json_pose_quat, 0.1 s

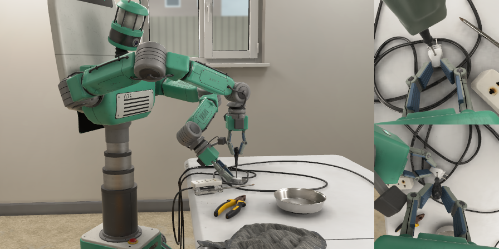R 587 -96 856, 0 0 -100, 87 49 0, 16. L 559 -97 759, 68 14 -72, 20 -98 0, 17. Base. Camera 1001 -1444 1168, -41 90 -15, 91 41 -1
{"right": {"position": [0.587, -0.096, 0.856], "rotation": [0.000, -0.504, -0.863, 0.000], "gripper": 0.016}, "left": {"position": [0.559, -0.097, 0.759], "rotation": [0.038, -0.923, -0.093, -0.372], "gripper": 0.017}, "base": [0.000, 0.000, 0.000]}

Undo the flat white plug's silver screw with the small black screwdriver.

{"right": {"position": [0.588, -0.096, 0.853], "rotation": [0.001, -0.276, -0.961, -0.001], "gripper": 0.008}, "left": {"gripper": 0.010}}
